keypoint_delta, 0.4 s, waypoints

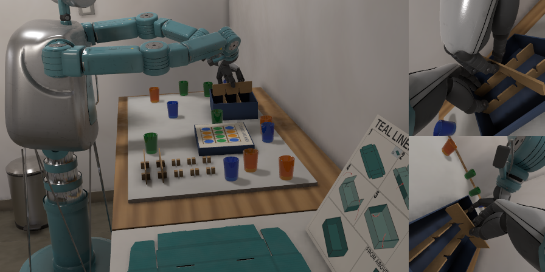R 88 493 1912, 30 95 11, -25 -3 97, 0, tips 15 41 125, 21 54 125, 5 54 125. L 82 532 1987, 2 100 0, -100 2 -5, 37, tips 15 -21 124, 22 -73 125, 4 -73 125. Base. Camera 613, -1 34 94, 100 3 0

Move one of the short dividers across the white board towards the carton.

R498513505502500489507500490t502513496i499492497m500496498 L500500500496501499505501499t500500500i500500500m500500500
